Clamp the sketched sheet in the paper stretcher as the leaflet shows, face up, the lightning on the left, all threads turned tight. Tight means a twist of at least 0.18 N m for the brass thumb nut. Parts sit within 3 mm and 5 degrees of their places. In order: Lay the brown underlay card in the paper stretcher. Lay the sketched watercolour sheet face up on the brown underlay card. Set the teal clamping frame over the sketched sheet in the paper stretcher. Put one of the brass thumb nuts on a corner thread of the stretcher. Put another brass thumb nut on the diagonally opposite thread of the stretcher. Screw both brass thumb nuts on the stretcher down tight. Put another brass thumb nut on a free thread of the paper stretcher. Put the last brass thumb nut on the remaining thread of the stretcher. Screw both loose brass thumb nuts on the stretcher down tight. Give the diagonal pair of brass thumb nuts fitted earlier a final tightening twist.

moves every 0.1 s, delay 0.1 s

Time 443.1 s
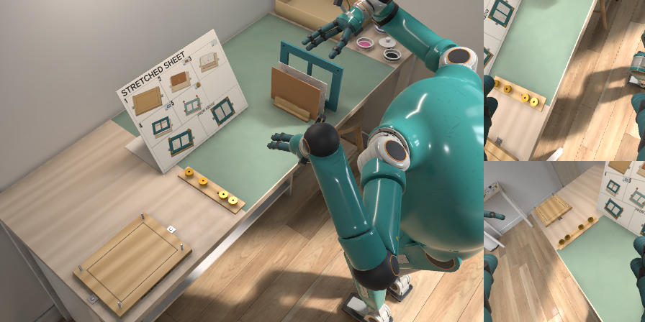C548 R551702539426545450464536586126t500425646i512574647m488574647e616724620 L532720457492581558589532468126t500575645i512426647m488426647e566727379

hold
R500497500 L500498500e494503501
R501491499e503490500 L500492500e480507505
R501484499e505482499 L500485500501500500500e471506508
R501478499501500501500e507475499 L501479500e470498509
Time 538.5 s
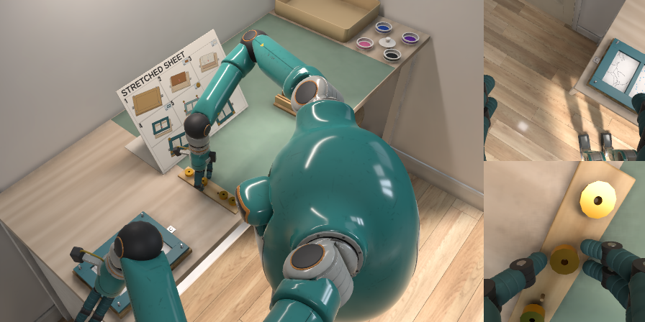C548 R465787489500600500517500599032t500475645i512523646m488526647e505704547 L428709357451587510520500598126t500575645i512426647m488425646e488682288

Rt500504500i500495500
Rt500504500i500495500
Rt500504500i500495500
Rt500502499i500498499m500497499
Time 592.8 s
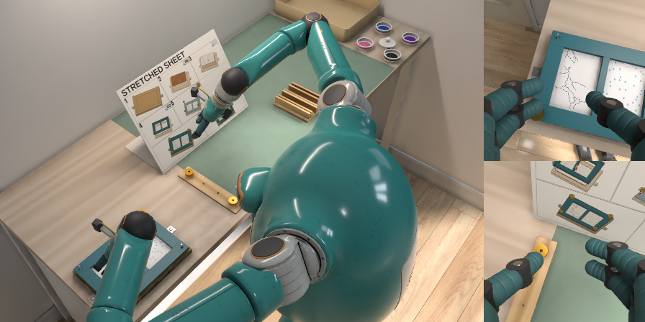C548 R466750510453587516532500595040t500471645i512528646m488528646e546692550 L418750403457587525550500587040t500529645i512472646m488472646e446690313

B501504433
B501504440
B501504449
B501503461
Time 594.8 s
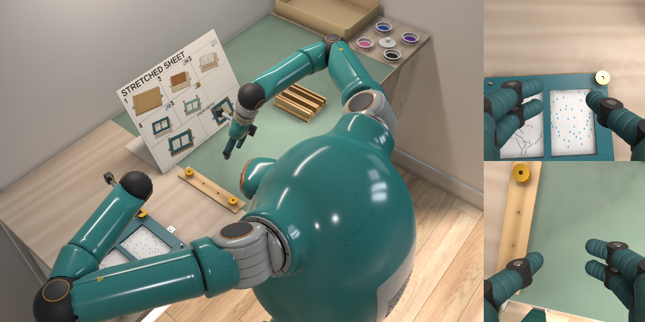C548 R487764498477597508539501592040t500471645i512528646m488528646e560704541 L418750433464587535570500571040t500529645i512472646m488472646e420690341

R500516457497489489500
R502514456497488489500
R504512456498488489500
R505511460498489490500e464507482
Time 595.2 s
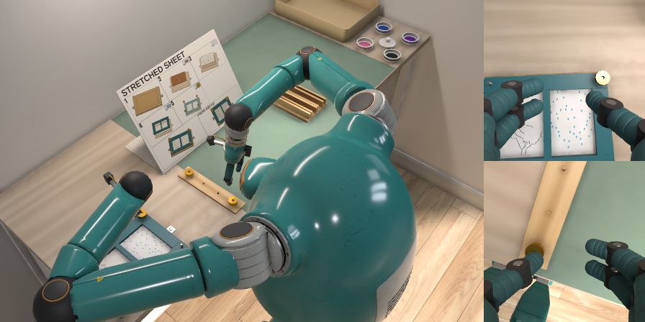C548 R488770481490600502525500597040t500471645i512528646m488528646e543711536 L418750433464587535570500571040t500529645i512472646m488472646e420690342

R504506475499493493500e477503488
R501501491
hold
R500500501
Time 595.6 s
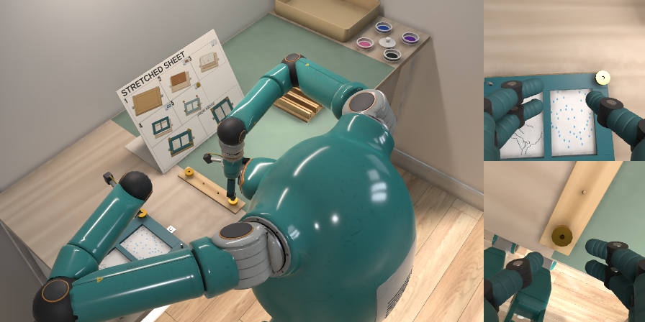C548 R489773470501600501514499599040t500471645i512528646m488528646e533713530 L417750433464587535570500571040t500529645i512472646m488472646e420690341

hold
hold
R499500500
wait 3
R498511499
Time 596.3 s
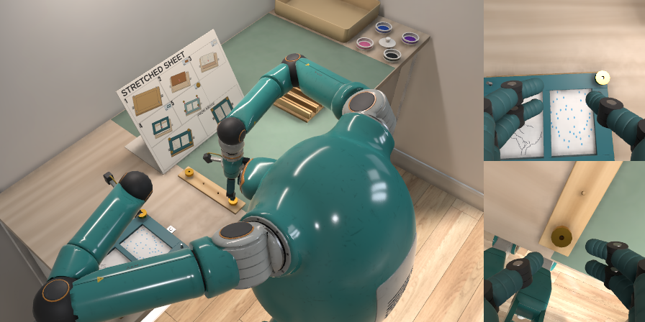C548 R489773470500600500515500599040t500471645i512528646m488528646e533713530 L418750433465587535570500571040t500529645i512472646m488472646e420690341

R496522498
R497525498
R497521499
R498518500
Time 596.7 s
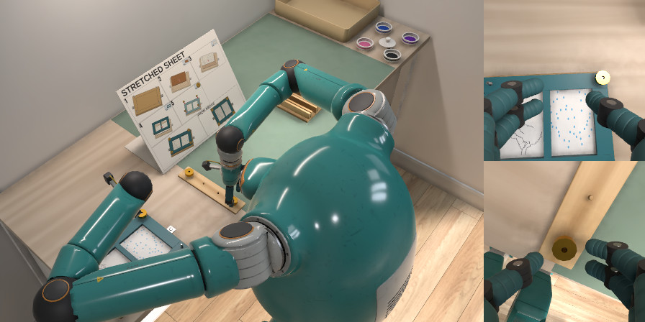C548 R488781469500600500515500599040t500471645i512528646m488528646e533717529 L417750433465587535570500571040t500529645i512472646m488472646e420690341

R500515500
R500508500
hold
hold
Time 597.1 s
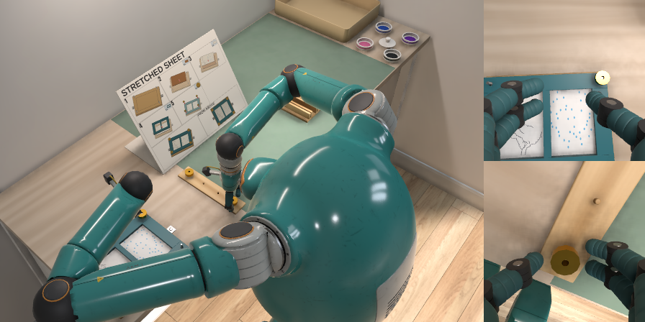C548 R488786469500600500515500599040t500471645i512528646m488528646e533720528 L418750433464587535570500571040t500529645i512472646m488472646e420690341

Rt500504500i500496500m500496500
Rt500505500
Rt500505500i500496500m500496500
Rt500505500i500496500m500496500
Rt500505500i500496500m500496500
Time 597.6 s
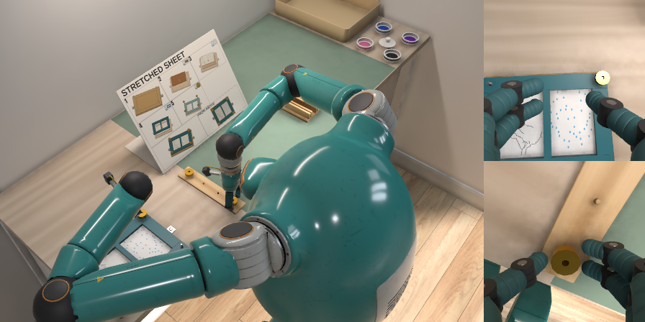C548 R488786469500600500515500599031t500476645i512524646m488524646e533720528 L418750433464587535570500571040t500529645i512472646m488472646e420690341

Rt500505500i500496500m500496500
Rt500505500i500496500m500496500
Rt500505500i500496500m500496500
Rt500499500i500496500m500501500
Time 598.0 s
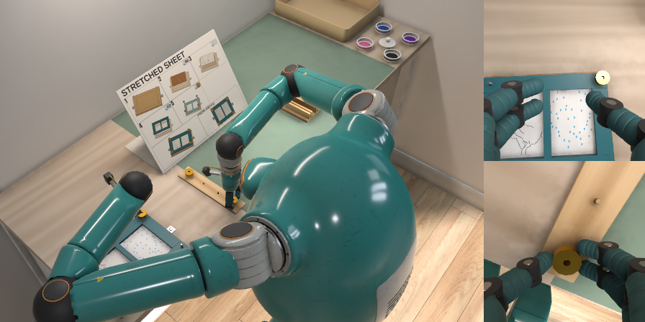C548 R488786469500600500515500599022t500481646i512520646m488520646e533720528 L418750433464587535570500571040t500529645i512472646m488472646e420690341

Rt500499500i500496500m500501500
Rt500502499i500500499m500499500
Rt500511496i500495498m500492498
Rt500517493i500490496m500488496
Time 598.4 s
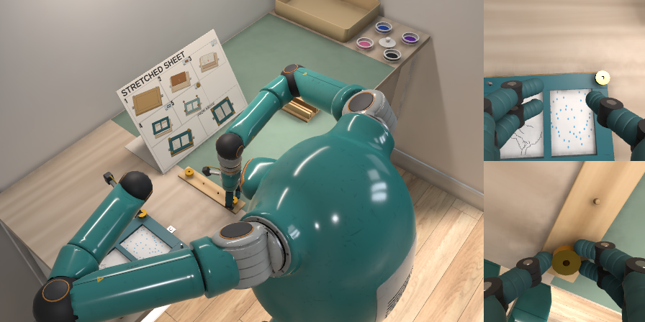C548 R488786469500600500515500599021t500481646i512518646m488520647e533720528 L418750433465587535570500571040t500529645i512472646m488472646e420690341

Rt500514495i500490497m500489497
Rt500514495i500489497m500487496
hold
Rt500514494i500489496m500487495
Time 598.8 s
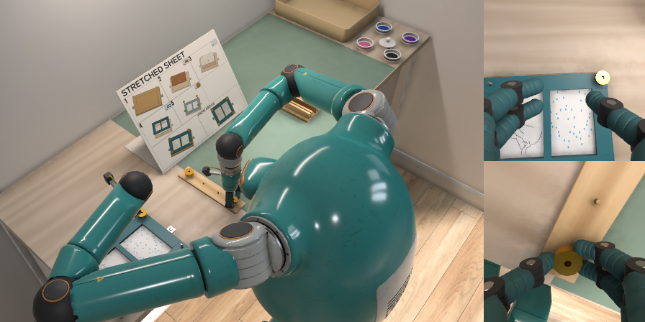C548 R488786469500600500515500599018t500484645i512517646m488520647e533720528 L418750433464587535570500571040t500529645i512472646m488472646e420690341

Rt500515494
Ri500489496m500486495
R500499500t500516493 L502501503
R501491500i500488496m500486495 L510506518496503498500
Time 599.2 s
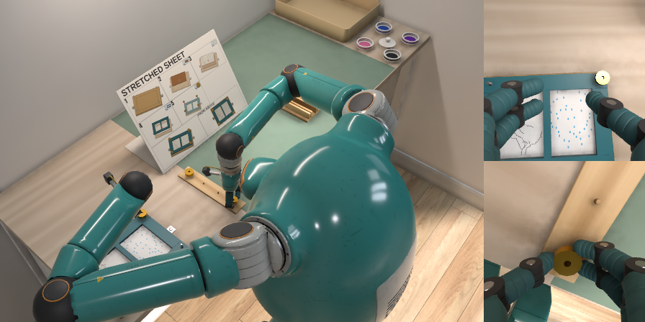C548 R488786469500600500515500599017t500483645i512516646m488519646e533720528 L418750433464587535570500571040t500529645i512472646m488472646e420690341

R500481500t500517493i500488495 L519512535493507496500
R499475505500501501500m500485494 L523514543492509495500
R499472511500503503500t500518492i500487495 L524515544491508495500
R499472517500505505500m500484494 L524515544491508495500
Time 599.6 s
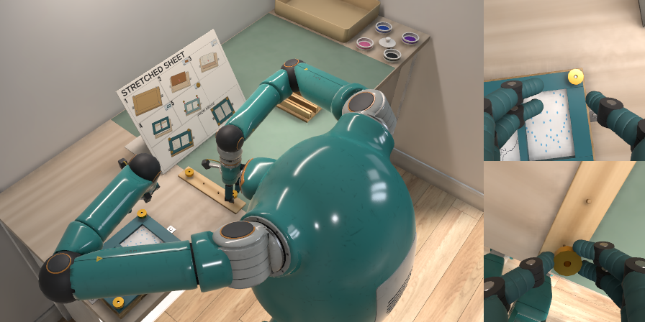C548 R488780470499600500515500599017t500483645i512516646m488519646e533717529 L424754445472591531576502565040t500529645i512472646m488472646e416696358

R498474524501507506500 L524514543491509495500
R497478533501509508500t500519492i500487495 L524515543491509495500
R497481540502510510500t500519491 L524515543492508495500
R500483543503510511500t500520491i500486495m500483494 L524515543492508495500
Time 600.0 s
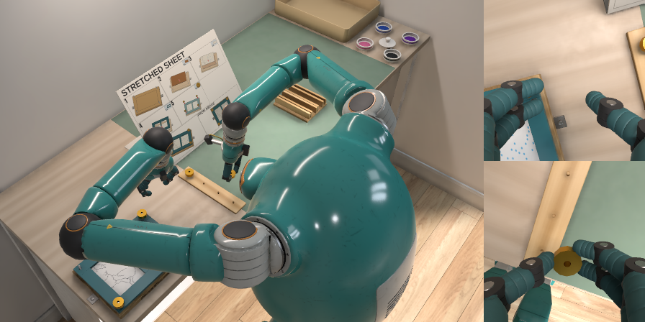C548 R486768482488599502527501596017t500483645i512516646m488519646e542709535 L436762466484597519585503553040t500529645i512472646m488472646e417701384

R501483544503511512500 L524514543492508495500
R503482544504511512500 L524515543492508495500
R506481543505510511500 L524515543492508495500
R508479542506509511500 L524515544492509495500
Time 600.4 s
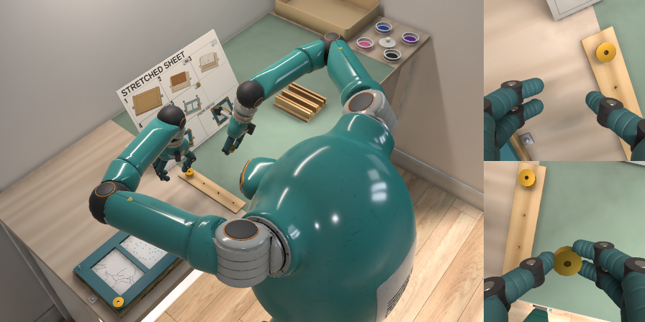C548 R486761499474596509540502592017t500484645i512516646m488519646e559703541 L445768483493599510590502543040t500529645i512472646m488472646e425705407

R509478540507508510500 L522513540493508495500
R511477540507508510500 L513508525496505497500
R512477536507507509500 L504503509
R507485521505504506500
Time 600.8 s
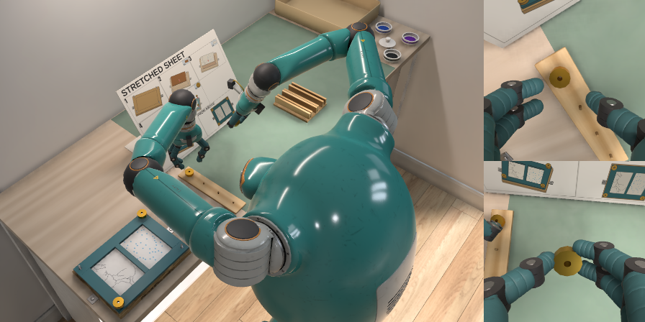C548 R490750520460589523552501585017t500484645i512516646m488519646e576695542 L454773499501600500595500533040t500529645i512472646m488472646e440707426

hold
hold
hold
L498511500
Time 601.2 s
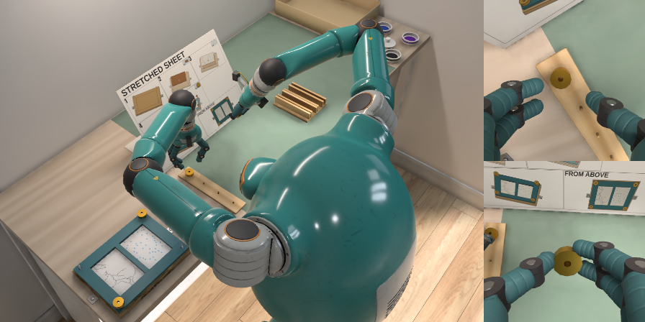C548 R491748523458587527554500584017t500484645i512516646m488519646e582693541 L454773499500600500594499533040t500529645i512472646m488472646e440707426

L497521501
L498524501
L498520501
L499517500
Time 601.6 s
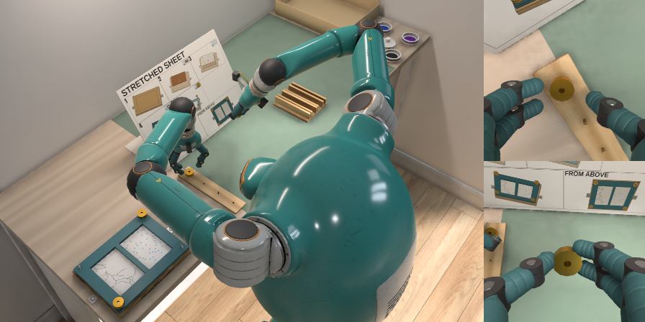C548 R491748523458587527554500584017t500484645i512516646m488519646e582693541 L453781499500600500594499533040t500529645i512472646m488472646e441710426

L500514500
L500508500
hold
hold
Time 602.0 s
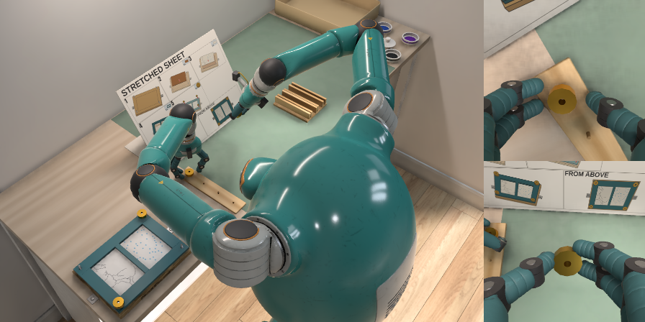C548 R491748523458587527554500584017t500484645i512516646m488519646e582693541 L453786499500600500594500533040t500529645i512472646m488472646e443713427

L500500500t500497500i500503500m500504500
Lt500496500i500504500m500505500
Lt500496500
Lt500496500i500504500m500505500
Lt500496500i500504500m500505500
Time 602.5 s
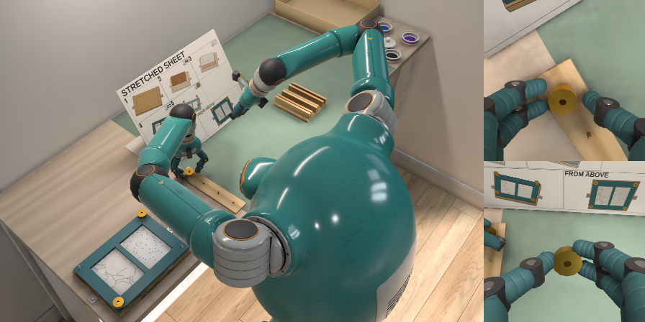C548 R491748523458587527554500584017t500484645i512516646m488519646e582693541 L452786499500600501594500533033t500526645i512476646m488476646e443713426

Lt500496500i500504500
Lt500496500i500504500m500505500
Lt500496500i500504500m500505500
Lt500496500i500504500m500505500
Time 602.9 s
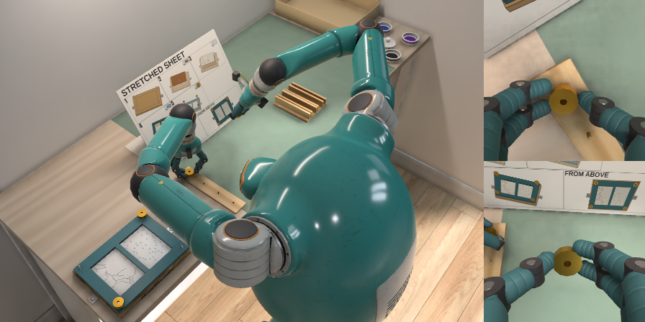C548 R491748523458587527554500584017t500484645i512516646m488519646e582693541 L452786499500600501594500533023t500521645i512480646m488481647e443713426

Lt500501500i500504500m500499500
Li500504500
Li500504500
Lt500496499i500501500m500504499
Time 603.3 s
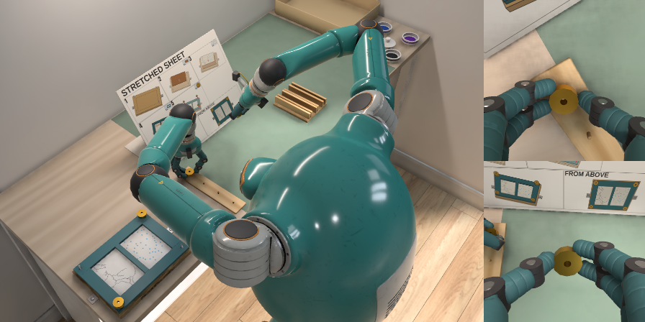C548 R491748523458587527554500584017t500484645i512516646m488519646e582693541 L452786499500600501594500533022t500522645i512484646m488481647e443713426

Lt500490497i500506498m500509497
Lt500489497
Li500507497m500509497
Lt500489496i500508497m500510497
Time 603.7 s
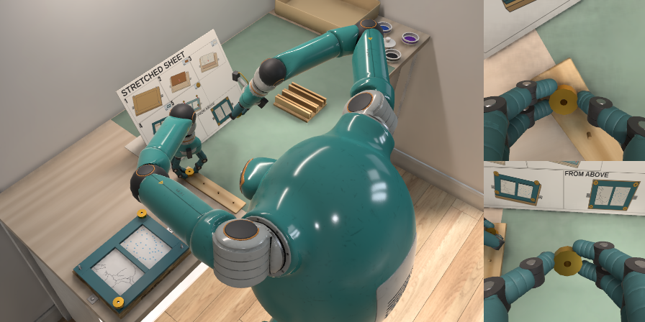C548 R491748523458587527554500584017t500484645i512516646m488519646e582693541 L452786499500600501594500533018t500519645i512485646m488482646e443713426

Lt500487495i500510496m500512496
hold
L500498500t500486495m500512496
Rt500519492m500482493 L501489500
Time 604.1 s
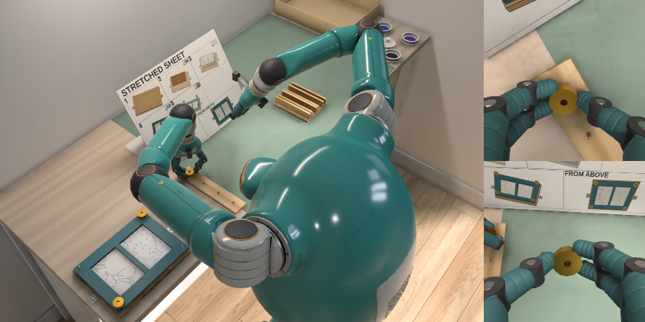C548 R491748523458587527554500584017t500484645i512516646m488519646e582693541 L453786499500600501594500533017t500519645i512486646m488483646e443713426

L500479499
L498472495501499501500
L494470488502497502500
R500500500 L489470479503496502500
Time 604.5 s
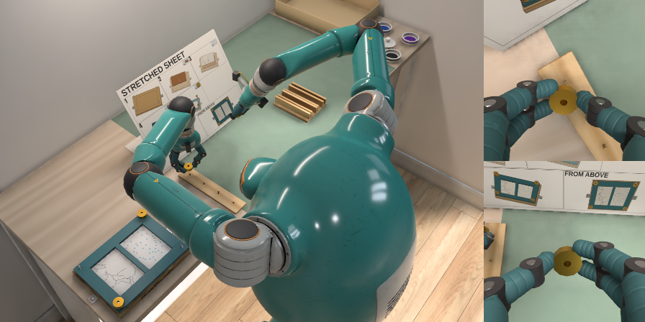C548 R491748523458587527554500584017t500484645i512516646m488519646e582693541 L452777497499600502594500534017t500519645i512486646m488483646e440709425

L485473472505495503500t500485494i500510496m500513495
L481479464507493504500
L478483458508492504500t500483493i500512496m500515495
L477484456508492504500t500481492i500513495m500516494
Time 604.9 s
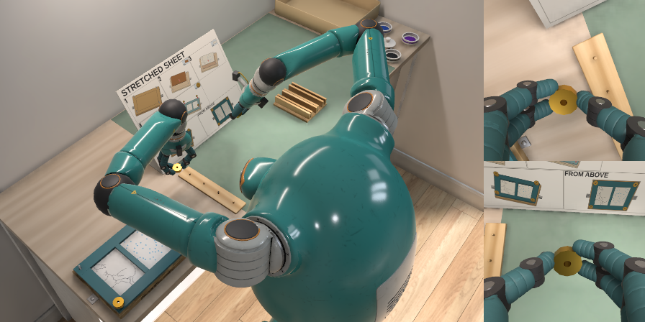C548 R491748523458587527554500584017t500484645i512516646m488519646e582693541 L445766484493599510590502543017t500519645i512486646m488483646e427703411

L477484455508492505500t500480491i500514494m500517493
L478485456508492505500
L478485455508491505500t500486494i500510496m500513495
L477485455508491505500t500487495i500509497m500512496
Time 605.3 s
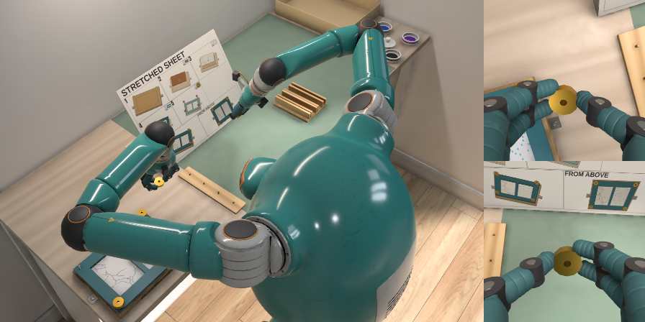C548 R491748523458587527554500584017t500484645i512516646m488519646e582693541 L436760467484597520585503552016t500518645i512486646m488483646e417699387

L476485456508492505500
L476485455508492505500
L477485455508492505500
L477485455508491505500
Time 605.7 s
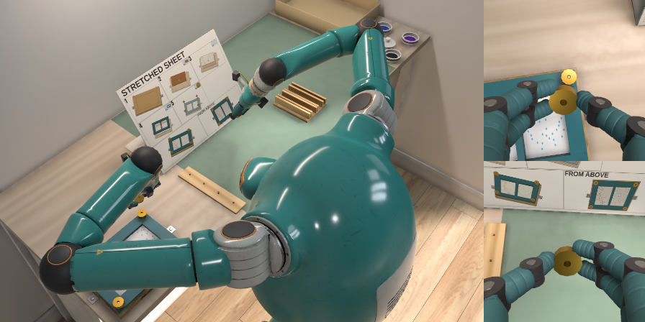C548 R491748523458587527554500584017t500484645i512516646m488519646e582693541 L425752445472591530576502564017t500519645i512486646m488483646e415694362

L479486459507492504500
L487491474504495503500
L496498491
hold
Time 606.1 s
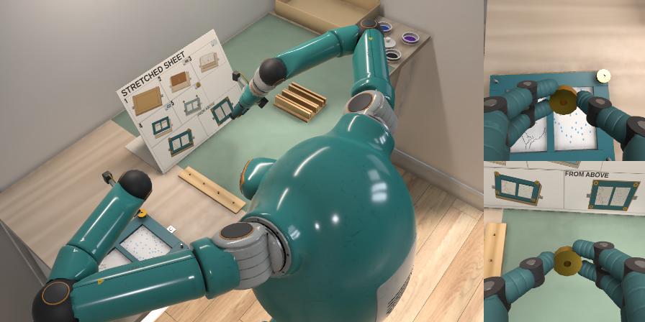C548 R491748523458586527554500584017t500484645i512516646m488519646e582693541 L418747431464587535570500571017t500519645i512486646m488483646e420688340

hold
B500500501
B503502510
B509506526
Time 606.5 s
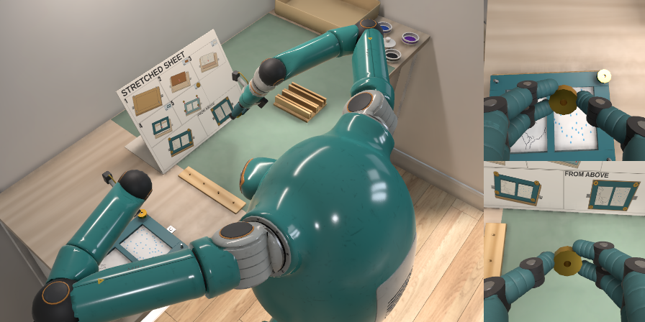C548 R491748523458587527554500584017t500484645i512516646m488519646e582693541 L418747431464587534570501572017t500519645i512486646m488483646e420688340

B514510543
B518513556
B520515562
B520515562
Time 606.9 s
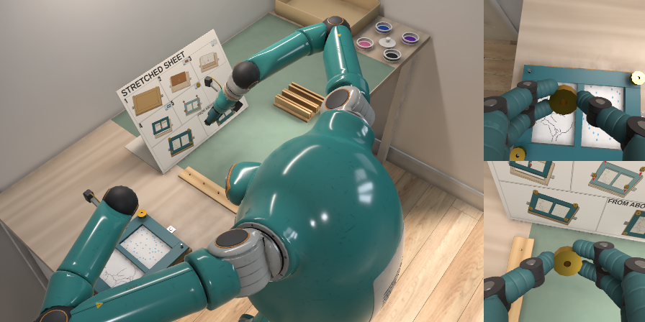C548 R468748516454587521542500591017t500484645i512516646m488519646e560693546 L408748415460587529559501580017t500519645i512486646m488483646e423688327

L500499500 B517513555
B513510543
B508505525
hold
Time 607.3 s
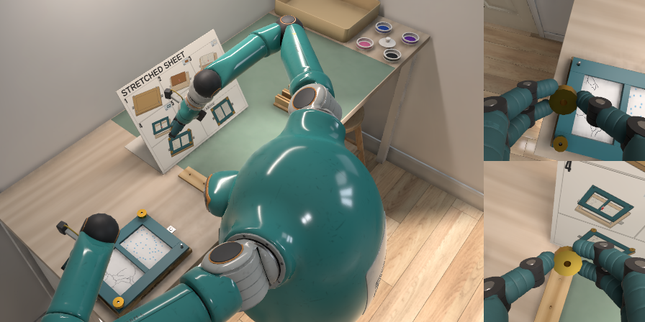C548 R444748504452587514528500596017t500484645i512516646m488519646e528693548 L400748395456587523547501588017t500519645i512486646m488483646e429688309

hold
hold
hold
hold
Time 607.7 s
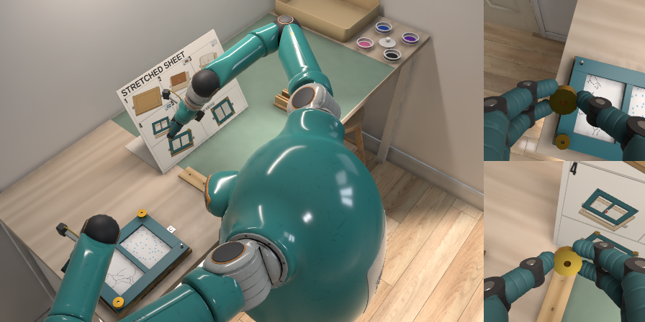C548 R444748504452587514527500596017t500484645i512516646m488519646e526693548 L401747395456587522546501589017t500519645i512486646m488483646e430688308

hold
hold
R503506480498499493500 L494508509497500494500
R506512459495498485500 L487516518493500487500
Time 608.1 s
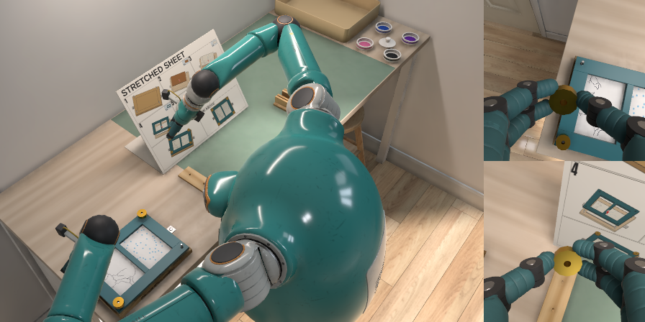C548 R444748504452587514527500596017t500484645i512516646m488519646e526693548 L400747395456587522546501589017t500519645i512486646m488483646e430688308

R506515451494498481500 L483520522491500484500
R505513452494498482500 L483519522492500485500
R507513451494497482500 L485518522492499485500
R508513452495496483500 L486518521492499485500
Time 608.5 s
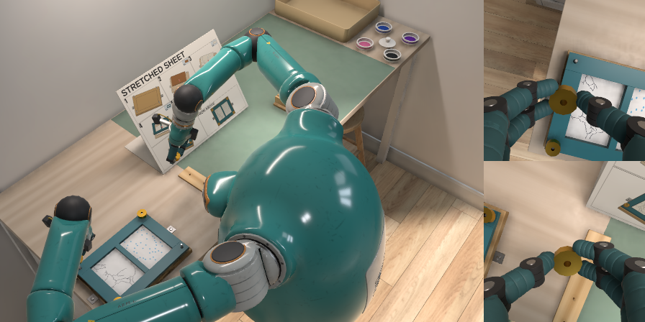C548 R447754482477597504524502597017t500484645i512516646m488519646e506699542 L393756404478597511546500589017t500519645i512486646m488483646e420694323

R507513452496494485500 L485519522492500485500
R506512454497492488500 L485518520493500486500
R505510456498488492500 L491511512495500492500m500513496
R506508458499485496500 L497503504498500498500m500513495
